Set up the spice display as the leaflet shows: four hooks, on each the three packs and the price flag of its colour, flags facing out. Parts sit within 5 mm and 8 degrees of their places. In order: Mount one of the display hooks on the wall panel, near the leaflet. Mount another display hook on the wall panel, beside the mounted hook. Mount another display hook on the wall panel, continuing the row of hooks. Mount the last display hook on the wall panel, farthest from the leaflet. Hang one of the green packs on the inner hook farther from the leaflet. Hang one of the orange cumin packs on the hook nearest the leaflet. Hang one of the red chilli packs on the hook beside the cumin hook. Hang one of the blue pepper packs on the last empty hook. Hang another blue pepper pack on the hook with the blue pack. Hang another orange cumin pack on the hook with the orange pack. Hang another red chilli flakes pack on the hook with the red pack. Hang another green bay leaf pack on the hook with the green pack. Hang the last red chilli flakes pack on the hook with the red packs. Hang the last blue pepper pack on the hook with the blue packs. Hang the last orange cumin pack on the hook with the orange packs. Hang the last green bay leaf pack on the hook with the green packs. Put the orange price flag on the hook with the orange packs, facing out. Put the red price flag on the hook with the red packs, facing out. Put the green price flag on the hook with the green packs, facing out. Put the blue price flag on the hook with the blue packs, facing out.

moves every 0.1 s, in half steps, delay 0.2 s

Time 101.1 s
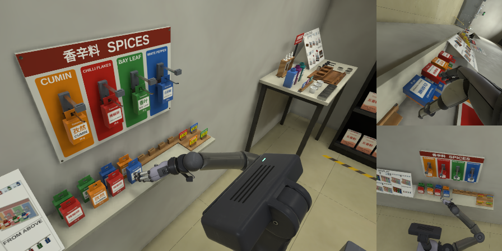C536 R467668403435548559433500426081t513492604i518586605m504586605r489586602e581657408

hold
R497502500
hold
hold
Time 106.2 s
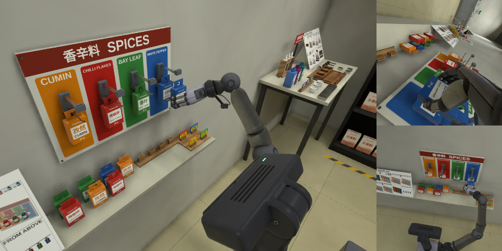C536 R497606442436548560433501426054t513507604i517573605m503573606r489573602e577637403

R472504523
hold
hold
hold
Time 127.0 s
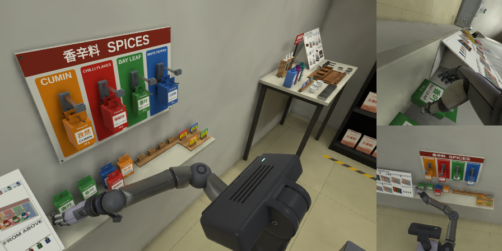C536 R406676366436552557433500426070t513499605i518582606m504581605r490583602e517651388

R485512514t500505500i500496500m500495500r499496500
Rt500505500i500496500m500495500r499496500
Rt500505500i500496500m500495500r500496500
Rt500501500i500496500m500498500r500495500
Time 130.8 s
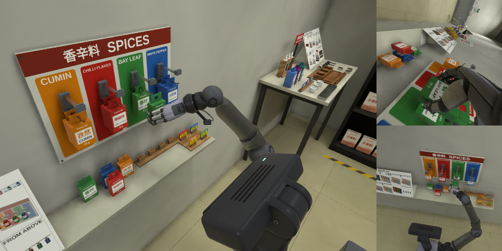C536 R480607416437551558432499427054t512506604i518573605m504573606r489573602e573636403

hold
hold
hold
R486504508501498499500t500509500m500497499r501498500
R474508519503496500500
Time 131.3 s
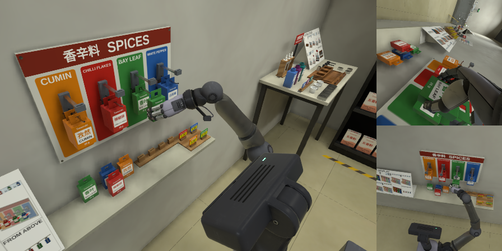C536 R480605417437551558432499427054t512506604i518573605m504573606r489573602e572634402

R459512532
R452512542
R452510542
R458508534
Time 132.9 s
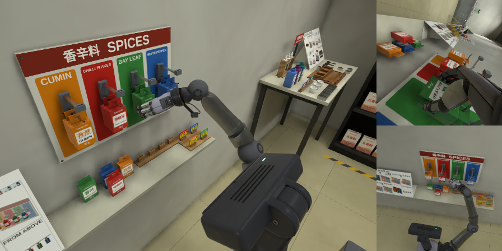C536 R470608426436551558433500426058t512504604i518574605m504575605r490575602e563633402

R529554432r500509500
R511582424r500506500
R492602420499500499500t501498500
R472612423
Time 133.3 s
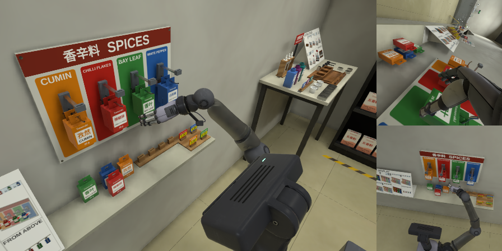C536 R474614418436550558433500426080t512493604i518586605m504585605r490585603e570637404

R456612423e507530510
R446612424e491526511
R442612426e480522511
R442612426e470518509
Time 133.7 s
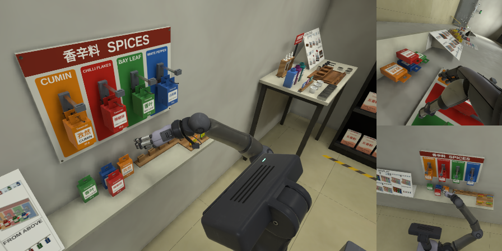C536 R470631406437551558432500426081t513493604i518586605m504586605r490586603e576643405

R443612427499500499500e463514507
R442612429e454514507
R442612431e443520506
R441612440500500500500e439530508
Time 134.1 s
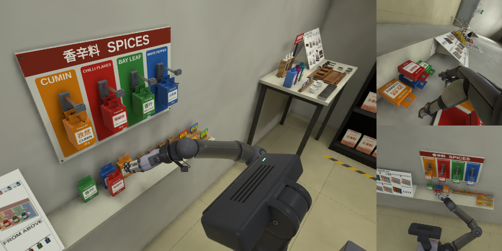C536 R461648396437551558432500426081t513493604i518586605m504586605r490586603e572646407

R442610453
R450592476
R459572494
R473544503
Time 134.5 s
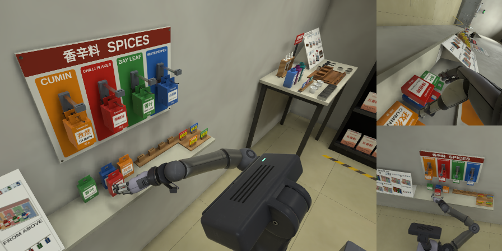C536 R452666387437552558432500427081t513493604i518586605m504586605r490586603e563649408

hold
hold
hold
hold
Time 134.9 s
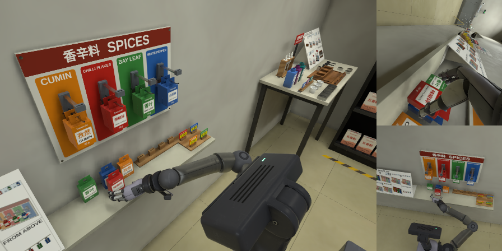C536 R448673387437552558432500427081t513493604i518586605m504586605r490586603e558653408

R487508509t500505500i500497500m500495500r500497500
R474518522t500506500r500496500
R463528531t500505500i500497500m500495500
R462532535t500505500i500496500m500495500r500496500
R466528531t500505500i500496500m500495500r500496500
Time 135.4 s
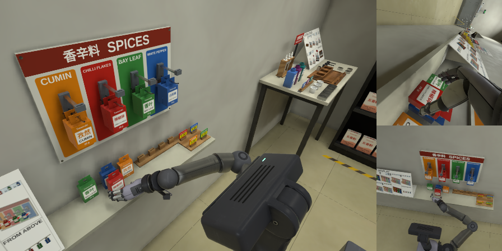C536 R446674389437551558432500427073t513497605i518583606m504582605r490584603e557653408

R472520523t500505500i500496500m500495500r500496500
R483512514t500505500i500496500m500495500r500496500
Rt500505500i500496500m500495500r500496500
Rt500505500i500496500m500495500r500496500
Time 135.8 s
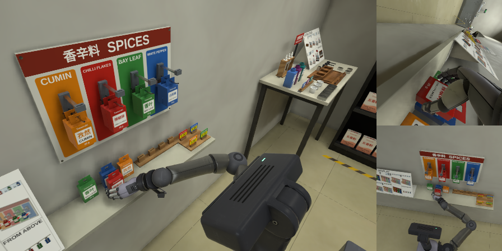C536 R441679394437552558432500427062t513503604i518578606m504577605r490579602e554655408

Rt499500500i500496500m499500500r500496500
Ri500496500r500496500
Rt500502500i500501500m500499500r500495500
Rt501508500i500499500m500498500
Rt501511500i500497500m501497500r500499500
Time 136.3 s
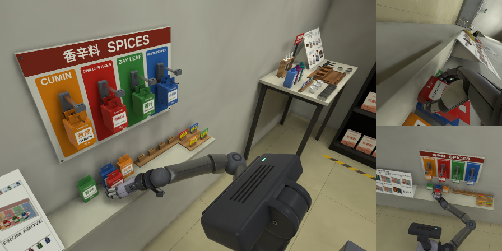C536 R440680395437552558432500427057t512504604i518573606m503574605r490573602e553655408

hold
Ri500496500m500497500
R500494497
R506476495
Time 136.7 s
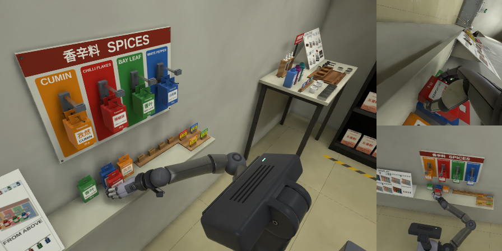C536 R440680395437552558432500427054t512506604i518573606m504573605r490573603e553655408

R512452492
R523418492e519464496
R531390493e528456495
R540372493e531452493
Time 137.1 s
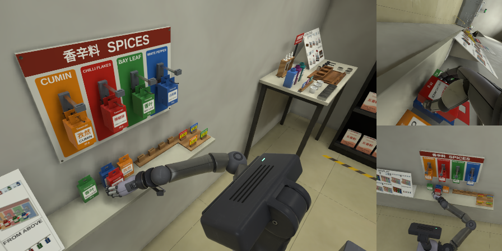C536 R441676394437552558432500427054t513506605i518573606m503573605r490573603e554654408

R546364493e532448490
R548362493e530450488
R550360495e529450487
R548360493t499509500e523450484
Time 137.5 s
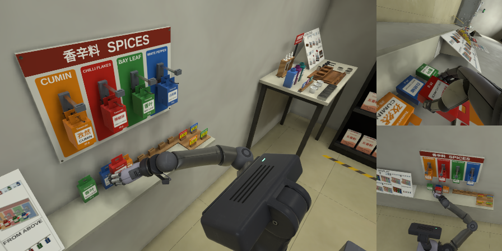C536 R447657394437551558432500427054t513506605i518573606m503573605r490573603e558647407

R547360492e516452482
R546358493e508452479
R543358493e501452477
R536360494e492450474
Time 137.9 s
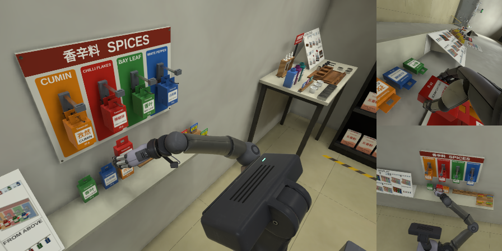C536 R454635393437551558432500427054t513506605i518573606m503573605r490573603e562639405

R528368498e484450471
R513390505e474456472
R498416510
R493448510
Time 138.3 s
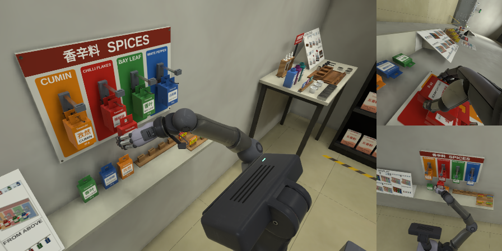C536 R460614393437552558432500427054t513506605i518573606m503573605r490573603e561631401

hold
R496488501
hold
hold
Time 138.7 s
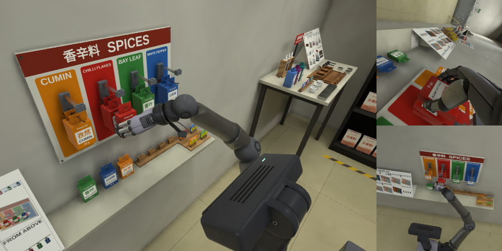C536 R459606395437552558432500426054t513506605i518573606m503573605r490573603e558627398

hold
R490502510503500500500
R478506520504500499500t498509499
R472512526504500499500
R471516524
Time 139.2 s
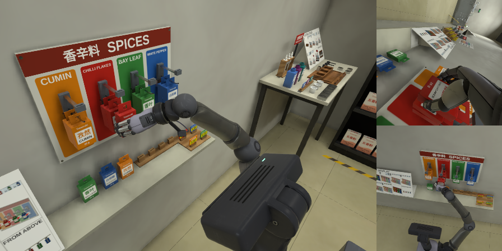C536 R459605395437551558432500427054t513506605i518573606m503573605r490573603e557627397

R480514516
hold
R496502501
hold
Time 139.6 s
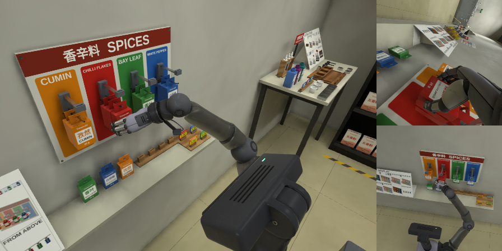C536 R455607399437551559432502427054t511507604i518573606m503573605r490573603e555627398

hold
R500500497t500504500i500498500m500498500r500499500
Rt501500500i500499500m500499500r500499500
R500502497t500499500i500502500m500502500r500502500
R504504493t500498500i500503500m500503500r500503500
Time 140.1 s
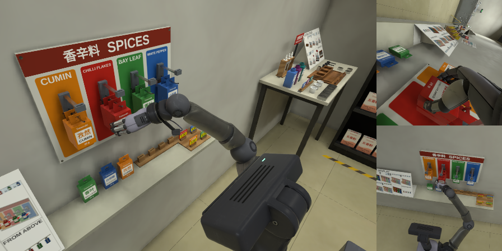C536 R454608400437551559432502427055t512506604i518573606m503573605r490573603e554628398

R515506481t499497500i500504500m500505500r500505500
R527512467t500492500i500508500m500508500r500508500
R527532459500502500500t500489500i500508500m500510500r500509500e532512514
R517560457499506499500t501491500i500506500r500508500e532520517
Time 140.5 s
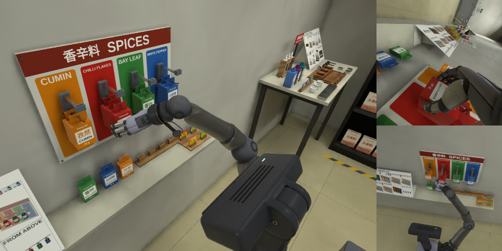C536 R455609398437551559432502427062t512503604i518577606m503577605r490577603e555628398

R499592463499508499500i500504500e523528519
R480614472496510498500e512530519
R464626482496510498500e499532517
R452632490496510498500e484532515
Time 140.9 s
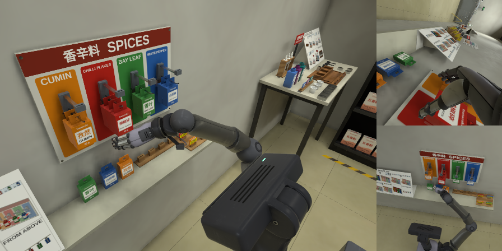C536 R458618393439551561430502429081t512492604i518586605m503586605r490586603e560630400

R445634497496512498500e473532512
R442634499496512498500e463534510
R442634499496512498500e457536510
R443634498497510497500e453540508
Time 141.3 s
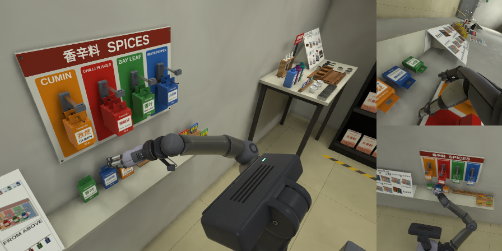C536 R451639392444553564425501434080t512492604i518585606m503586605r490586603e559635403

R448630499497510497500e452542507
R450624502497508497500e453546505
R459602511
R467578517
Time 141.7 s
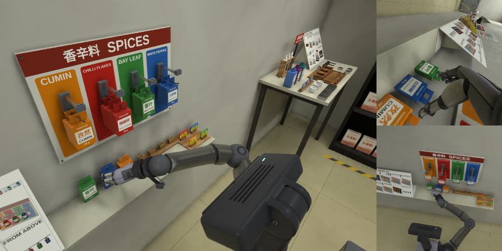C536 R442660392449555566421501438080t512492604i518585606m503586605r490586603e552641404

R478548515500502500500
hold
hold
hold
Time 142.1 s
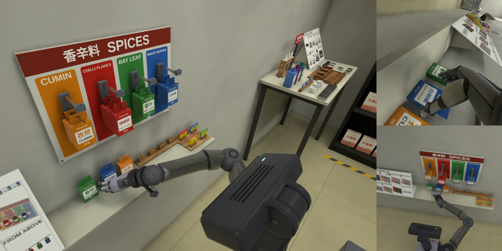C536 R437672395450556566420501440080t512492604i518585606m503586605r490586603e547647405

hold
hold
R490510512t500506501i500498500m500495500r500497499
R478520526499498501500
R470530536t500505500m500495500r500496500
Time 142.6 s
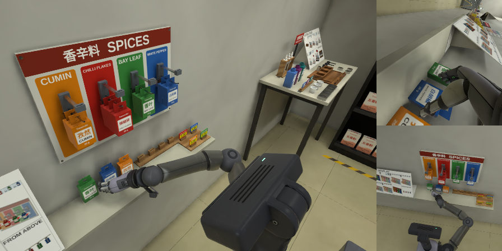C536 R437673395450556567420501440080t512493604i518585606m503586605r490586603e546647405

R467532538i500501499m500495500r500495500
R473528533t500502500i500503499m500495500r500495500
R479522525t500503500i500505499m500495500r500495500
R487512515t500504500i500508498m500495500r500495500
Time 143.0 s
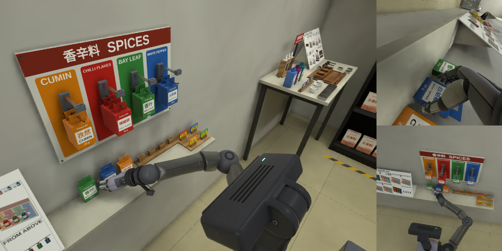C536 R432678400450556566421500439067t513499605i517579607m503579605r490580602e544649405

Rm500495500r500495500
Rt500503500m500495500r500495500
Rt500503500m500495500r500495500
Rt500501500i500499500m500499500r500501500
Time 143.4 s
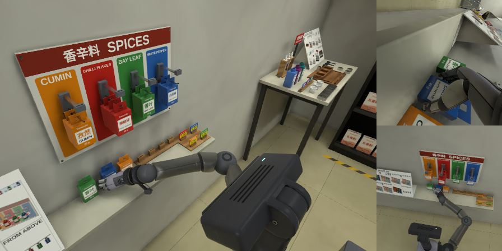C536 R430680403449556566421500439065t513503605i518586605m503573605r490574602e543651404

Rt500506500i500497501
Rt500509500i500496501m500499499
Rt500508500
Rt500507500i500496501m500495499r500498500
Rm501493500
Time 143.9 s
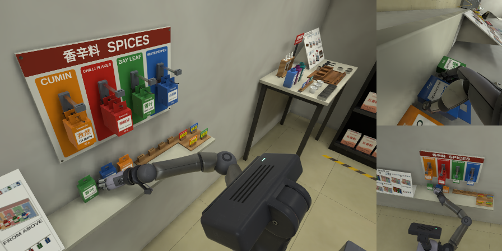C536 R430680403449556566421500439061t513505605i517584606m503573605r490574602e542651404

R502496496
R510478490
R522458480m500494499e518484502
R544432465t499507500e534472504
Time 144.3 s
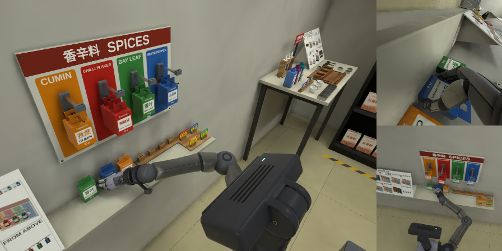C536 R430680403449556566421500439058t513506605i517580607m503573606r490574602e542651404

R568416456e552464506
R586406472500498500500e576462508
R599404498e590468509
R604406526
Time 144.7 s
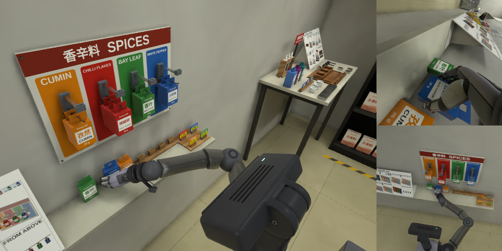C536 R437670398449556566421499439058t513506605i517580607m503573605r490574602e547647405

R604408548
R604410559
R604410565
R604412567e586506496
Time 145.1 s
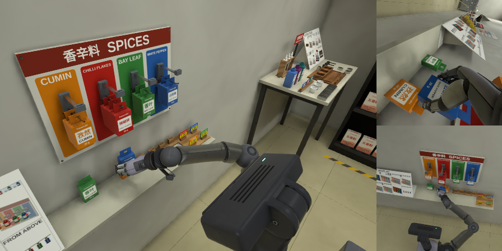C536 R453655403449556565421499438058t513506605i517580607m503573605r490574602e562643406

R604412567e577510494
R604410568500498500500e567510493
R602410566e557508491
R602408566
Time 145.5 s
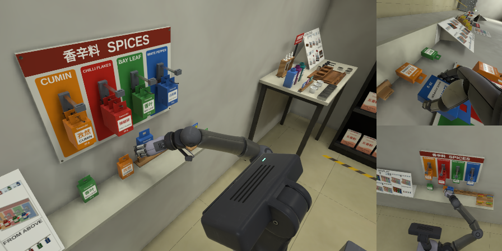C536 R469642414449556565421499438058t513506605i517580607m503573605r490574602e576643406

R599408566
R597404566
R594402566
R587402564501498499500
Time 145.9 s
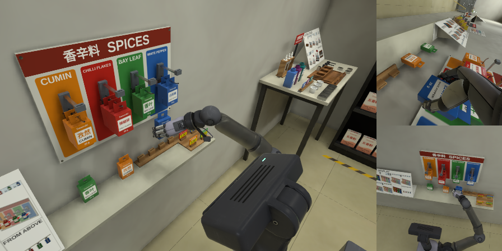C536 R485627424448556565422499438058t513506605i517580607m503572605r490574602e584643404

R574404559
R546416550t498507500
R518432540
R502454526
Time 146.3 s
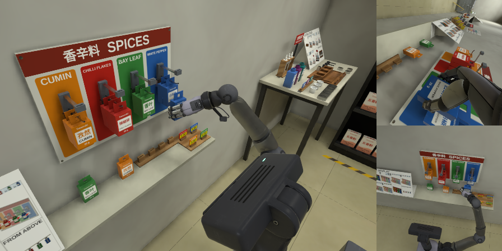C536 R499612435448556564422500437058t513506605i517580607m503572605r490574602e585640402

hold
hold
hold
hold
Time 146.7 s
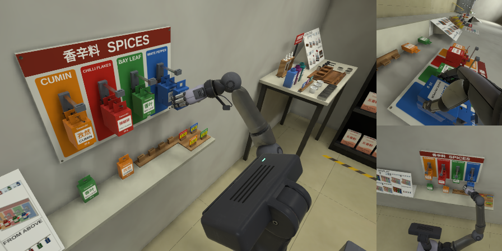C536 R500605439448556564423500437058t513505605i517580607m503572605r490574602e580634401

hold
R494498500501496501500
R490498504501492501500
R483500511501490501500
R475504517
R475510520
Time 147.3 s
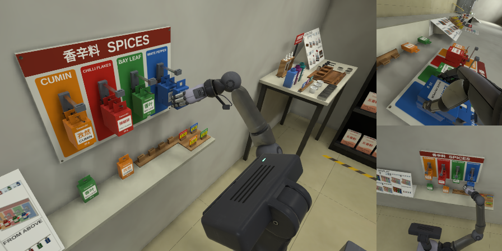C536 R499605440447555564423500436058t513505605i517580607m503572605r490574602e579634401

R475514520
R483512514e484508506
hold
hold
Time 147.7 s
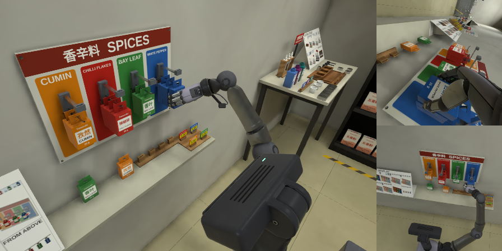C536 R496606443444555562425500433058t513505605i517580607m503572605r490574602e576634402

R499500499501500499500
hold
hold
R499500496t499505500m500496500
Rt500502500m500499500r500499500
